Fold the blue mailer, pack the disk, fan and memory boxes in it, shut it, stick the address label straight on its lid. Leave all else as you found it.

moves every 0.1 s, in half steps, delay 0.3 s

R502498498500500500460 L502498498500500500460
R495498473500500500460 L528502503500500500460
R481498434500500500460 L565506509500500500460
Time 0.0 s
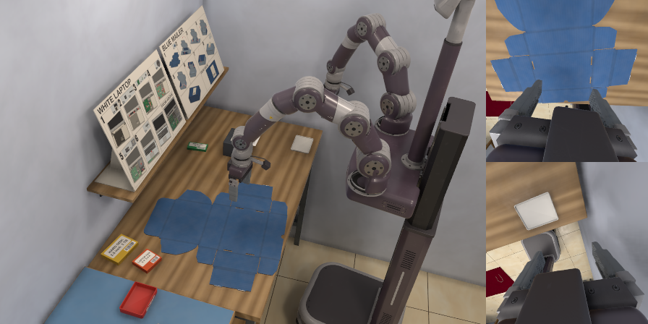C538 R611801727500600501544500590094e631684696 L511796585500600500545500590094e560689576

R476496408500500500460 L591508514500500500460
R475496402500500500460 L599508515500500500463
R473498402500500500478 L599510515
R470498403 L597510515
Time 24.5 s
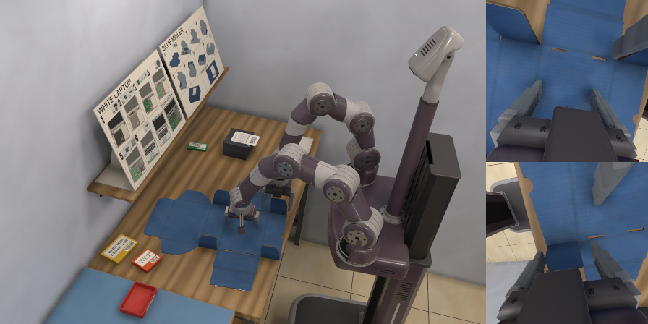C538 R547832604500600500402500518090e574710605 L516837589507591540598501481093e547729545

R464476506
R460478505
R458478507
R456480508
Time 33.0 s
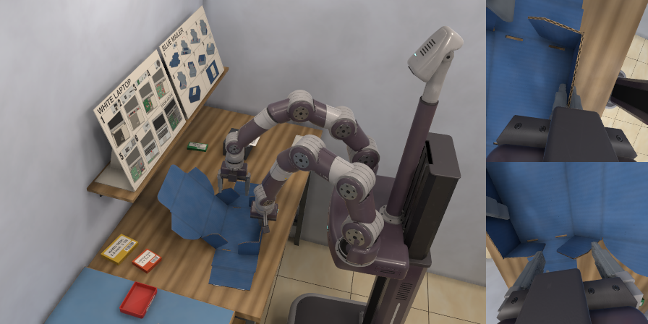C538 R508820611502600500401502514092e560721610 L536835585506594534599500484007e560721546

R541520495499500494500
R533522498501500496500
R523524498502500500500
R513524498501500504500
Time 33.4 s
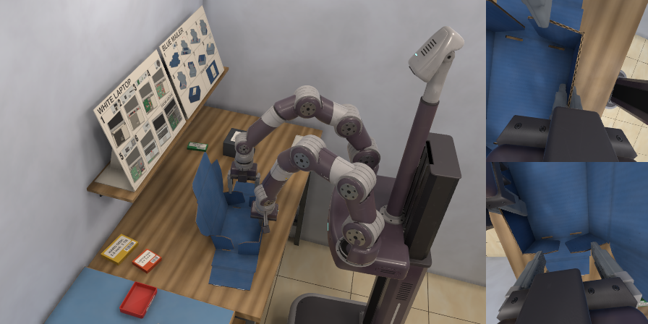C538 R517820609503600499401503515090e564716609 L536835585505594534599500484007e560721546

hold
hold
hold
L498500500500500500500
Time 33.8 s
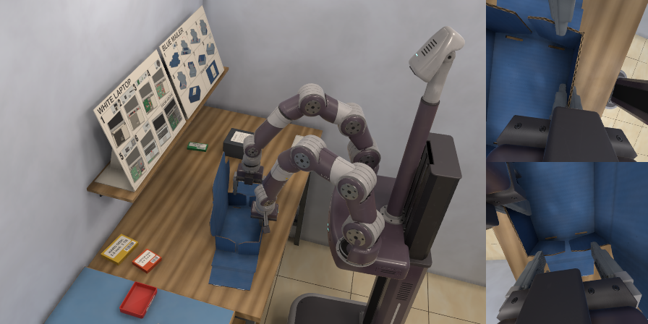C538 R520822609498600500401498514090e567713609 L536835585505594534599500484007e560721546

hold
hold
hold
L500500500500500500500
hold
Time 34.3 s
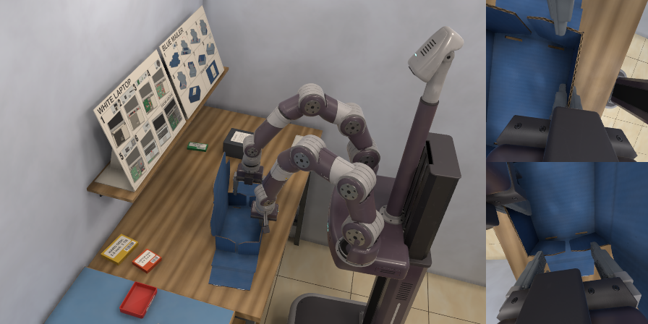C538 R520822609498600500401498514090e568713609 L536835585506594534599500483007e560721546

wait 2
L498500500500498500540
L498500500500498500540
L500500500500500500526
L500500500
hold
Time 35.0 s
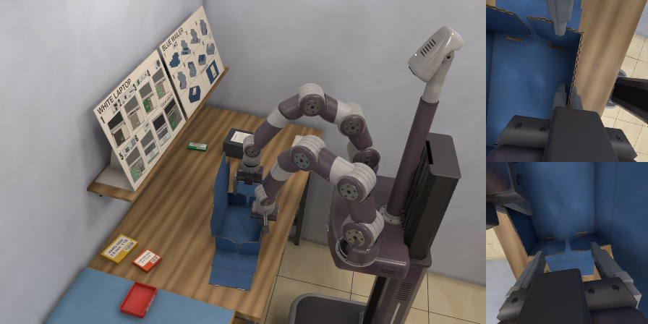C538 R520822609498600500401498514090e568713609 L536835585506594534599500483024e560721546

hold
L498492498500498500500
L495466483498494500500
L489438470
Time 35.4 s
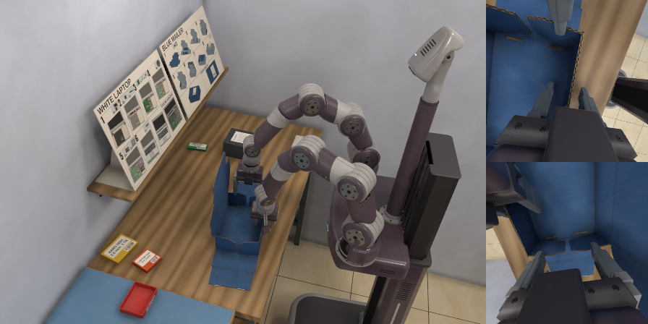C538 R520822609499600500401498514090e568713609 L536835585506594534599500483050e560721545

L488422463
L490420462500498498500
L486432451496488497500
L481452438490476496500
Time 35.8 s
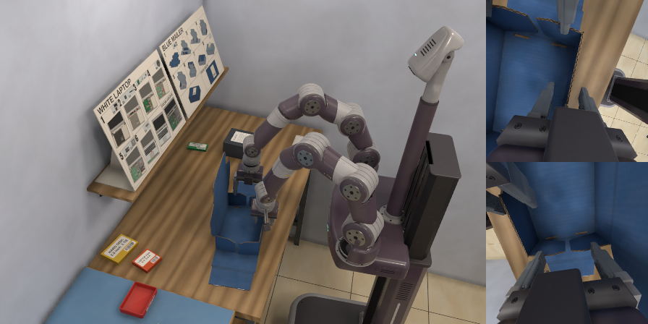C538 R520822609499600500401498514090e567713609 L535828581504594534599501486050e562715542

L475476421483460493500
L472492408479448490500
L470498403479444492500
L473500402477444492500
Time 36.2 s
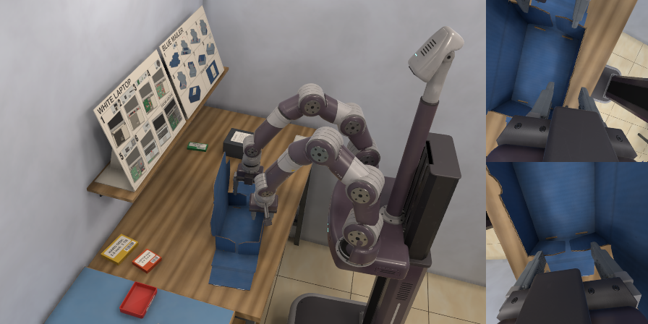C538 R520822609499600500401499514090e567713609 L532813570502595532600499495050e568704533

L473502400477442492500
L471504401477442492500
L468508405481442493500
L465516409485444493500
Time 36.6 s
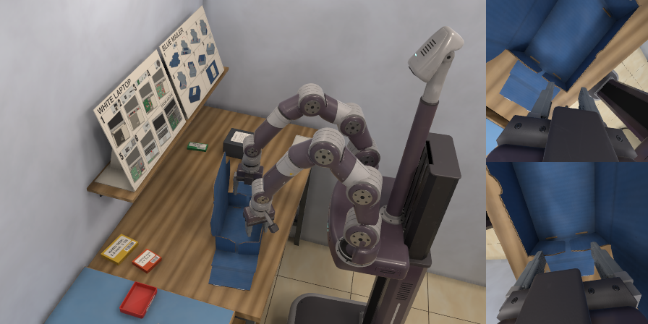C538 R520822609499600500401499514090e567713609 L525812549498598518593495536050e568701526

L463528412487446496500
L460536418490448498500
L455544421494448499500
L453548423498448500500
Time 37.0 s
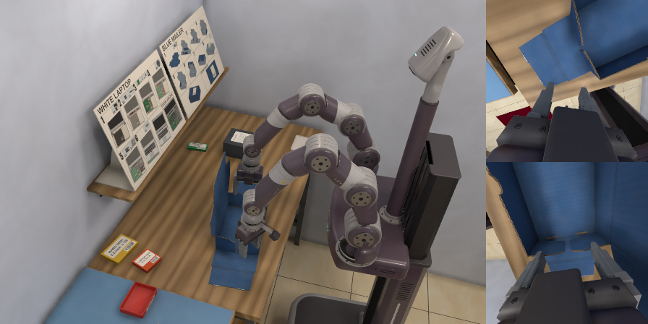C538 R520822609499600500401499514090e567713609 L518814529499600505569497572050e562703521

L456548427498452500500
L462542438498460500500
L474528461498474502500
L485514479498486502500
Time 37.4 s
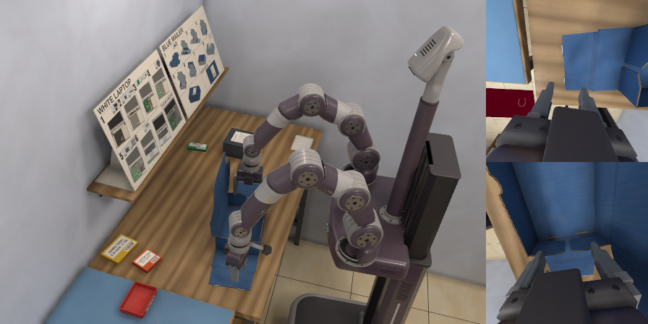C538 R520822609499600501401498514090e568713609 L509823511500600501536499593050e552711513

L495506491498494502500
hold
hold
hold
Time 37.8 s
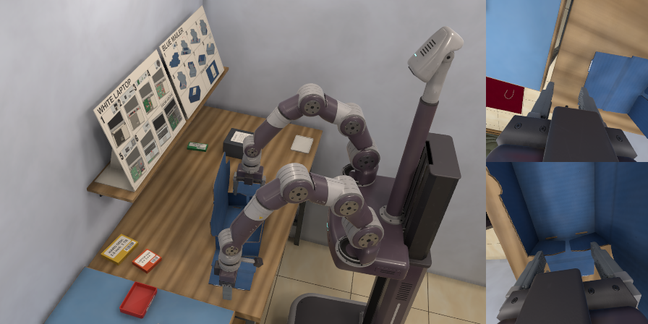C538 R520822609499600501401498515090e568713609 L503829502500600501515499599050e546718507

hold
hold
L498500502
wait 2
L500502502
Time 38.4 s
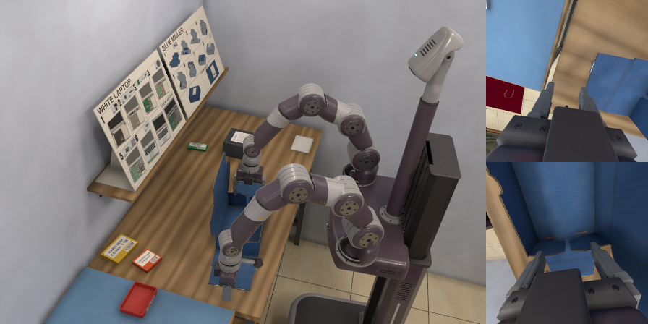C538 R520822609499600501401498515090e568713609 L503830501500600500515500599050e546718507

L497520506500502500500
L494538509500506500500
L495540507
L495532505500504500500
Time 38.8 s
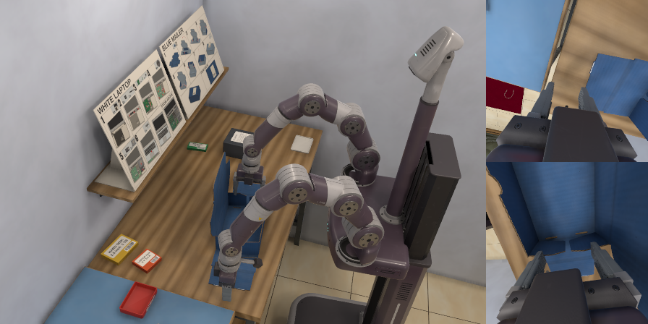C538 R520822609499600501401498515090e568713609 L503831501500600500515500599050e545718507

L497522504
L499516504
L501508508
L502504511
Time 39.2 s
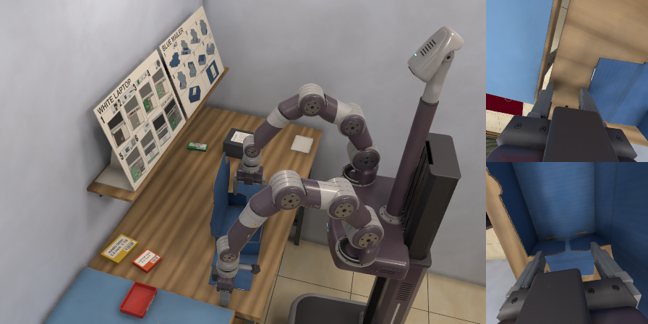C538 R520822609499600501401499515090e568713609 L502839503500600500518500598050e541724507

L502504513
L502504514
L502504511
hold
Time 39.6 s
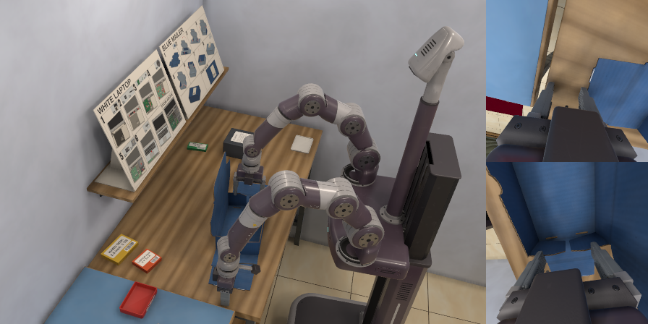C538 R520822609499600501401499515090e567713609 L502840504500600500518500598051e541725508

hold
L503504507
L503504509
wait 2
L503494507507500497500
L503484507513500496500
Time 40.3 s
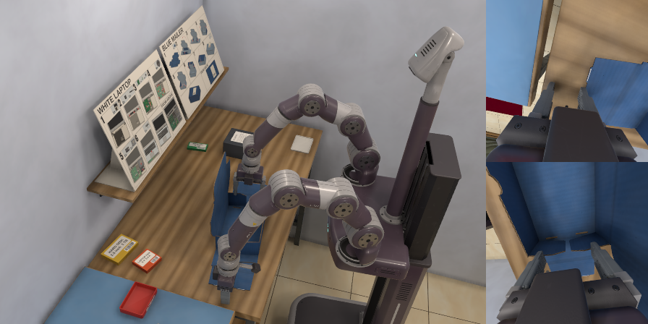C538 R520822609499600501401499515090e567713609 L502840505500600500518500598047e541724509

L502476511519500495500
L502474514527500495500
L502476521534500494500
L503478527536500494500
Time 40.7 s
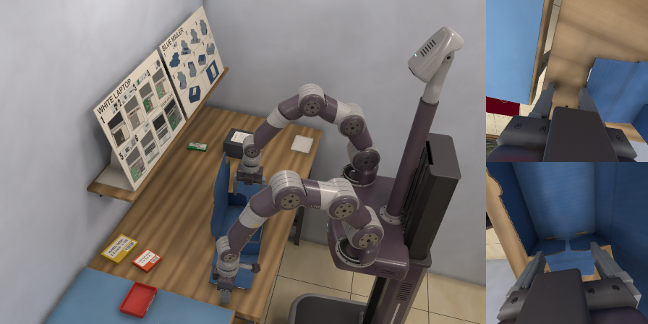C538 R520822609499600501401499515090e567713609 L502838505501600506518494598048e541724508

L505480531536500494500
L506486536529500495500
L506498538519498497500
L507510540
